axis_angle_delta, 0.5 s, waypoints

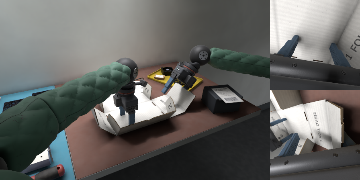R 811 47 870, -2 63 -77, 1 -77 -63, 85. L 779 274 835, 0 0 -100, -100 -2 0, 80. Base. Camera 218 493 1317, 79 -36 -50, -42 -91 0

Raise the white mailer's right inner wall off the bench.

right position: -0.1 3.3 3.9; rotation: -1.00 -0.02 0.00 10.9; gripper: 8.5
left position: 0.0 -0.1 -0.8; rotation: -0.92 0.27 -0.28 0.1
base: 0.0 0.0 0.0
